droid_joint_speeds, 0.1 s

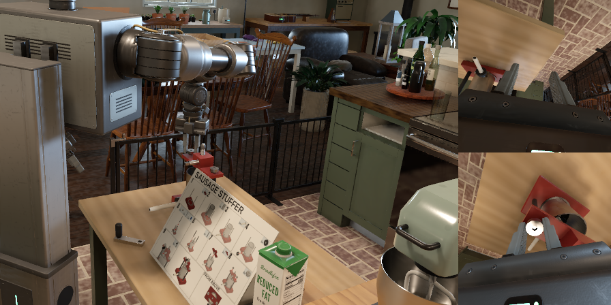R joints 83 13 -107 80 -71 -4 -30, 546 -125 215, 0 0 -100, 13 -99 0, 29. L joints 45 46 -127 139 50 -70 38, 298 186 175, 43 -25 -87, 50 87 0, 56. Torso joints 928. Base. Camera -950 -851 852, 87 34 -36, 38 -92 7

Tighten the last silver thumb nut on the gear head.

[-0.02, 0.01, 0.04, -0.01, -0.03, -0.02, 2.11, 0.99, 0.00, 0.00, 0.00, 0.01, 0.00, 0.00, 0.00, 0.50, -0.001, 0.000, 0.000, 0.00]
